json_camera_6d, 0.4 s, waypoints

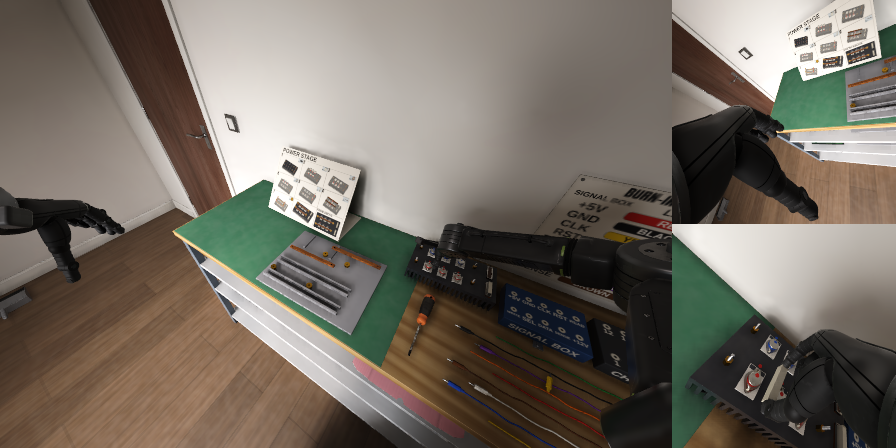R 327 116 724, -1 76 65, 52 -55 65, 28, tips 13 12 104, 13 68 105, 5 38 52, -9 35 47, -18 35 43. L -377 41 352, 0 76 65, 13 64 -75, 81, tips 13 10 103, 18 -89 104, 3 -90 105, -11 -90 102, -24 -88 86. Base. Camera 664, 0 -76 -65
{"right": {"position": [0.327, 0.116, 0.724], "rotation": [-0.852, -0.350, 0.388, 0.523, -0.553, 0.649], "gripper": 0.028, "thumb": [0.013, 0.012, 0.104], "index": [0.013, 0.068, 0.105], "middle": [0.005, 0.038, 0.052], "ring": [-0.009, 0.035, 0.047], "little": [-0.018, 0.035, 0.043]}, "left": {"position": [-0.377, 0.041, 0.352], "rotation": [0.992, -0.084, 0.098, 0.129, 0.644, -0.754], "gripper": 0.081, "thumb": [0.013, 0.010, 0.103], "index": [0.018, -0.089, 0.104], "middle": [0.003, -0.090, 0.105], "ring": [-0.011, -0.090, 0.102], "little": [-0.024, -0.088, 0.086]}, "base": [0.000, 0.000, 0.000]}

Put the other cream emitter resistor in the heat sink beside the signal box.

{"right": {"position": [0.462, 0.123, 0.717], "rotation": [-0.860, -0.346, 0.375, 0.510, -0.560, 0.653], "gripper": 0.013, "thumb": [0.014, 0.025, 0.102], "index": [0.014, 0.056, 0.104], "middle": [0.005, 0.038, 0.052], "ring": [-0.009, 0.035, 0.047], "little": [-0.018, 0.035, 0.043]}, "left": {"position": [-0.376, 0.041, 0.352], "rotation": [0.992, -0.084, 0.099, 0.129, 0.644, -0.754], "gripper": 0.081, "thumb": [0.013, 0.010, 0.103], "index": [0.018, -0.089, 0.104], "middle": [0.003, -0.090, 0.105], "ring": [-0.011, -0.090, 0.102], "little": [-0.024, -0.088, 0.086]}, "base": [0.000, 0.000, 0.000]}
